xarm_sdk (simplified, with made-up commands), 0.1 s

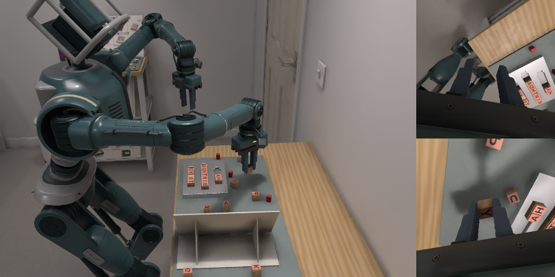R 538 -83 80, 0 0 -100, -88 -48 0, 21. L 345 190 194, 1 0 -100, 69 -73 1, 36. Base. Camera 373 -1108 751, 3 88 -48, 100 -5 -3
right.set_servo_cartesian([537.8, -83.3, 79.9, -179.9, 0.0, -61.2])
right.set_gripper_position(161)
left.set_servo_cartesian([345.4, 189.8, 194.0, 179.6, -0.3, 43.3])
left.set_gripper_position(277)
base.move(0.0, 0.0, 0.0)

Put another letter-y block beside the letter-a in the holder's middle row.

right.set_servo_cartesian([513.6, -66.7, 83.8, -179.9, 0.0, -35.9])
right.set_gripper_position(0)
left.set_servo_cartesian([345.6, 189.6, 193.9, 179.6, -0.3, 43.3])
